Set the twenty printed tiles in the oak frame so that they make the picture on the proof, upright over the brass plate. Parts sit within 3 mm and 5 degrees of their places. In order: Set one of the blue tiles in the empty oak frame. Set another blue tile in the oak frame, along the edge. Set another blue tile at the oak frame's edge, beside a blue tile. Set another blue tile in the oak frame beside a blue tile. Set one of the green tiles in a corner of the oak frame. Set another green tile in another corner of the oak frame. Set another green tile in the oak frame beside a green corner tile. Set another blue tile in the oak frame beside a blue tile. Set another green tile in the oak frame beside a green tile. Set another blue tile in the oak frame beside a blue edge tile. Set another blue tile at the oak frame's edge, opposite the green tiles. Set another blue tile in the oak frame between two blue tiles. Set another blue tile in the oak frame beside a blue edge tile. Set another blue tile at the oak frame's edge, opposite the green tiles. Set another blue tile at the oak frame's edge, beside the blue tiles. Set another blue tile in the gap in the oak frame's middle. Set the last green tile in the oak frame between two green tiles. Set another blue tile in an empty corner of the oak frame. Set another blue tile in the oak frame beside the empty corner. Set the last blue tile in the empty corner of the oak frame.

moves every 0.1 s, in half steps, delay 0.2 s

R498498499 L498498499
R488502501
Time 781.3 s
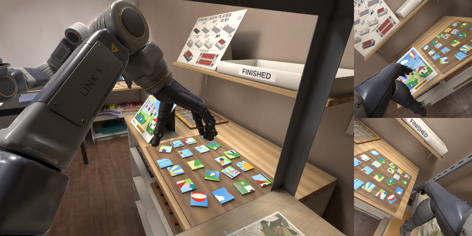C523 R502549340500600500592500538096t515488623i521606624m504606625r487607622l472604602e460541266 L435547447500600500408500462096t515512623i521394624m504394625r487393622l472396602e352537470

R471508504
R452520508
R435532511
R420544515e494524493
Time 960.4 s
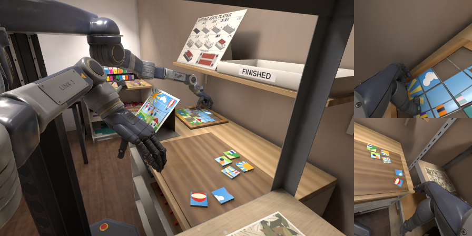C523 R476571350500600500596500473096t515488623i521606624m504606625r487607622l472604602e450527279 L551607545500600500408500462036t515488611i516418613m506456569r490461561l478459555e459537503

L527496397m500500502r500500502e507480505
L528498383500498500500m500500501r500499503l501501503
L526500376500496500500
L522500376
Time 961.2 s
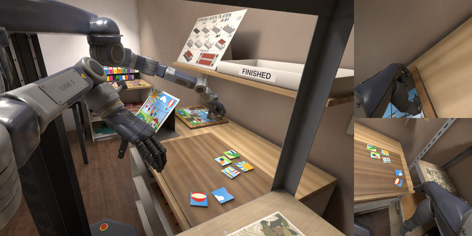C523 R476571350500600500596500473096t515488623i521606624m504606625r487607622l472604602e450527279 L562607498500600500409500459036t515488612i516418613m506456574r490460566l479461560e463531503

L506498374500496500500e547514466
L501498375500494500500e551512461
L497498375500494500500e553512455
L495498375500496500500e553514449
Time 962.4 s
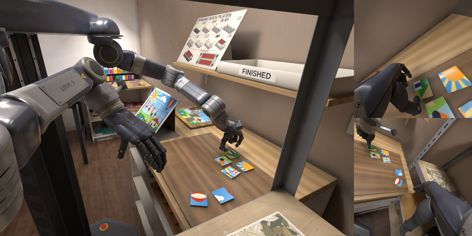C523 R476571350500600500596500473096t515488623i521606624m504606625r487607622l472604602e450527279 L559607415500600500415500448036t515488612i516418613m506456574r490460566l479461560e495539470

L471496398500494500500e520504411
L475498418500494500500e510502425
L480498444
L486498467498498499500
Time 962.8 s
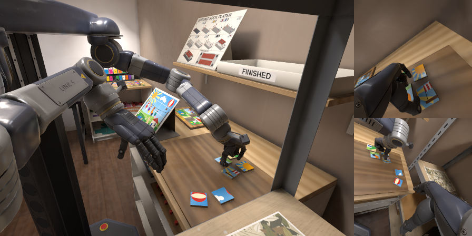C523 R476571350500600500596500473096t515488623i521606624m504606625r487607622l472604602e450527279 L553606391500600501418500443036t515488612i516418613m506456574r490460566l479461560e501540449

L493500485
L497502497
L499504502500500500500
hold
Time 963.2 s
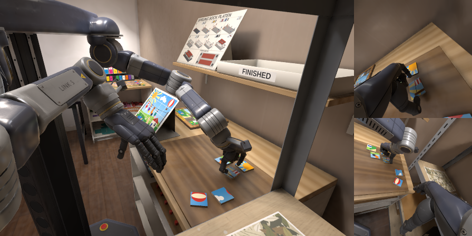C523 R476571350500600500596500473096t515488623i521606624m504606625r487607622l472604602e450527279 L551607384500600500419500441036t515488612i516418613m506456574r490460566l479461560e502541441

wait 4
L499500504
hold
hold
hold
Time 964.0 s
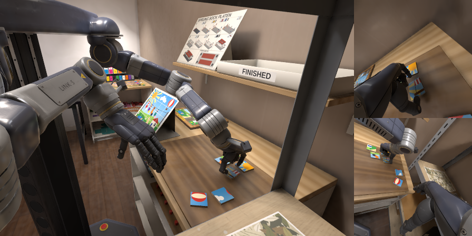C523 R476571350500600500596500473096t515488623i521606624m504606625r487607622l472604602e450527279 L551607384500600500419500441036t515488612i516418613m506456574r490460566l479461560e501541441

L497506501
L496516501
L496518501
L497516501
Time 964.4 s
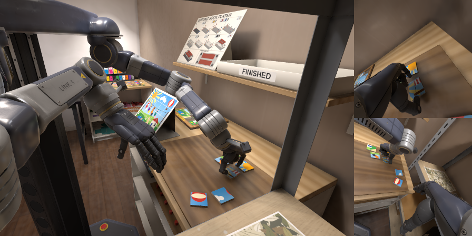C523 R476571350500600500596500473096t515488623i521606624m504606625r487607622l472604602e450527279 L551608385500600500419500441036t515488612i516418613m506456574r490460566l479461560e501542441

L497512501
L497508501
hold
hold
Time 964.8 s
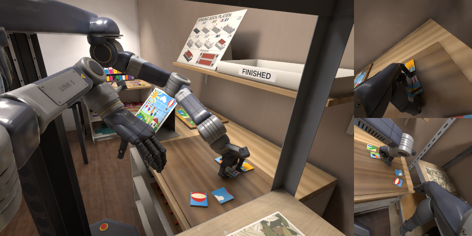C523 R476571350500600500596500473096t515488623i521606624m504606625r487607622l472604602e450527279 L551612384500600500419500441036t515488612i516418613m506456574r490460566l479461560e500544440

Lt501495495i501505495
hold
Lt501495496
Lt499500500i500499500
Lt500498501i500502501m500500499r500499499l500500499
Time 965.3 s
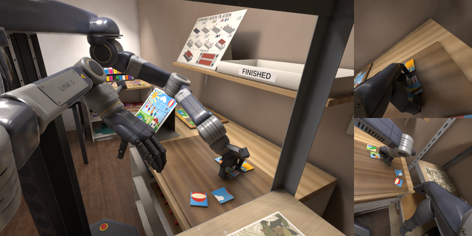C523 R476571350500600500596500473096t515488623i521606624m504606625r487607622l472604602e450527279 L551612385500600500419500441031t516485608i516422609m506456574r490460566l479461560e500544440

Lt500497500i500503500m500500497r500500497l500500497
L499496502l501500497
L499492502m500500497r500500497
L499484502t501494498i501505498m500500497r500500497l501499497
L498472499m500500497
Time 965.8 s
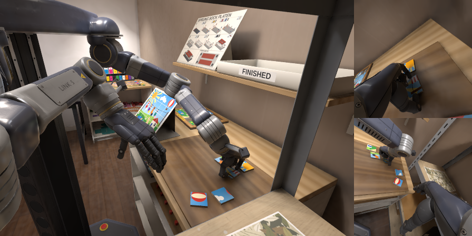C523 R476571350500600500596500473096t515488623i521606624m504606625r487607622l472604602e450527279 L551612385500600500419500441028t516483607i516423608m506456571r491460564l479461558e500544440

L498472499500504500500t500495498m500500497r500500497l500500498e509482505
L499482497500512500500m500500497l500500498
L498490495500524500500m500500497r499499498
L498490493500534500500
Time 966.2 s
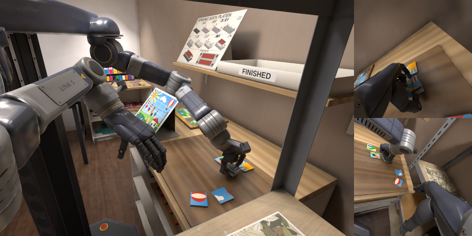C523 R476571350500600500596500473096t515488623i521606624m504606625r487607622l472604602e450527279 L551607384500600500418500442028t517482607i516423608m506456568r491460560l479460555e502541442

L499490491500542500500l500499499
L497490490500550500500e500488536
L494492487500554500500t499496499m500499499r500499499l500499499e498486540
L492492486500556500500e498484540
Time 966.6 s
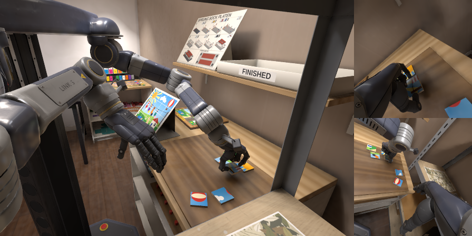C523 R476571350500600500596500473096t515488623i521606624m504606625r487607622l472604602e450527279 L551605383500600500407500464028t517482607i516422608m506456565r490459559l479460553e502540447

L489494490500556500500e496486539
L486494491497554501500e494486538
L482496491497554501500e493488536
L477498494500554500500e494484534
